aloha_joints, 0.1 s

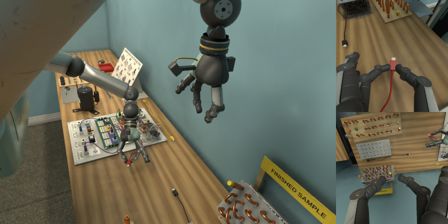R joints 141 20 -127 94 -72 46 65, 538 -144 523, 0 0 -100, 0 100 0, 27, tips 0 -23 145, 23 103 129, 0 21 147, -23 103 129. L joints 46 51 -75 79 -64 25 84, 422 209 77, -23 -68 -69, -92 39 -7, 9, tips 0 16 143, 23 -79 145, 0 -10 143, -23 -83 143. Torso joints 926. Base. Camera 268 -537 807, 34 78 -53, 92 -38 5
[0.802, 0.899, -1.304, 1.373, -1.113, 0.439, 1.463, 0.07, 0.000, 0.016, 0.143, 0.023, -0.079, 0.145, 0.000, -0.010, 0.143, -0.023, -0.083, 0.143, 2.457, 0.348, -2.208, 1.638, -1.265, 0.797, 1.142, 0.21, 0.000, -0.023, 0.145, 0.023, 0.103, 0.129, 0.000, 0.021, 0.147, -0.023, 0.103, 0.129, 0.926, 0.000, 0.000, 0.000]

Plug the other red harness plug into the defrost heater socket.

[0.876, 0.991, -1.303, 1.505, -1.194, 0.338, 1.465, 0.00, 0.000, -0.006, 0.133, 0.023, -0.075, 0.146, 0.000, 0.019, 0.126, -0.023, -0.077, 0.146, 2.456, 0.346, -2.209, 1.635, -1.264, 0.796, 1.140, 0.21, 0.000, -0.023, 0.144, 0.023, 0.102, 0.129, 0.000, 0.021, 0.147, -0.023, 0.102, 0.129, 0.926, 0.000, 0.000, 0.000]
